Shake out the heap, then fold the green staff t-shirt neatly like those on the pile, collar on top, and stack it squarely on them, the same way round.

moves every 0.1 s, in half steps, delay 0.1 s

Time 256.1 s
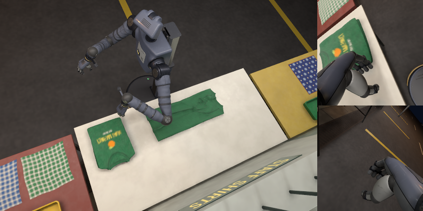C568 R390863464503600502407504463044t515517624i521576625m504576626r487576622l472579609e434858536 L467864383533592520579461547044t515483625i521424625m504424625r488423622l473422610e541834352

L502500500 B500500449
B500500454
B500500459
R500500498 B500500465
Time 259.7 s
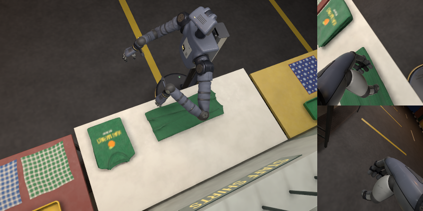C568 R478864479504600502407504464044t515517624i521576625m504576626r487576622l472579609e522858550 L554864397534592519580461546044t515483625i521424625m504424625r488423622l473422610e627833365

L502500500 B500500574
R502498498 B500500577
B500500577
B500500576
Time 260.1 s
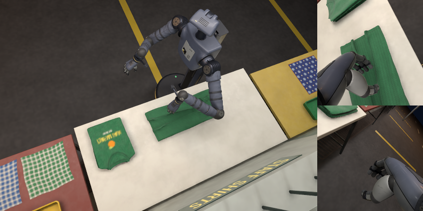C568 R486863448503600503418504443044t515517624i521576625m504576626r487576622l472579609e513858527 L579864385528592527567461563044t515483625i521424625m504424625r488423622l473422610e658833372

B500500573
R500500502 B500500569
B500500563
B500500556
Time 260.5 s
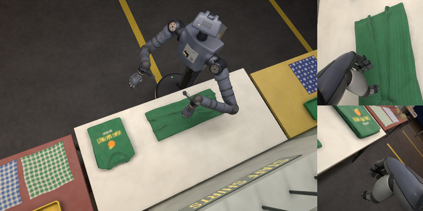C568 R500863422502600503432504427044t515517624i521576625m504576626r487576622l472579609e509858505 L604864381522592532552461576044t515483625i521424625m504424625r488423622l473422610e684833384

R498500502 B500500547
B500500538
B500500527
R498500502 L498500500 B500500516
